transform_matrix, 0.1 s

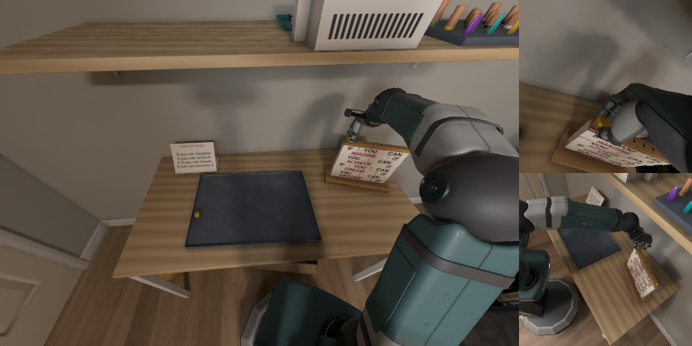R 682 122 1007, 0 11 -99, 100 1 0, 18, tips 9 31 123, 23 63 125, 4 64 124. Base. Head 26 49. Camera 11 207 1437, 60 28 -75, 43 -90 0
matrix: -0.015 1.000 -0.001 0.682 0.994 0.015 0.110 0.122 0.110 0.000 -0.994 1.007; gripper: 0.018; thumb: 0.009 0.031 0.123; index: 0.023 0.063 0.125; middle: 0.004 0.064 0.124
base: 0.000 0.000 0.000
head: 0.445 0.848

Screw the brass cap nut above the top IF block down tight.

matrix: -0.009 1.000 0.000 0.683 0.993 0.009 0.114 0.120 0.114 0.001 -0.994 1.008; gripper: 0.023; thumb: 0.009 0.027 0.123; index: 0.023 0.067 0.125; middle: 0.004 0.068 0.124
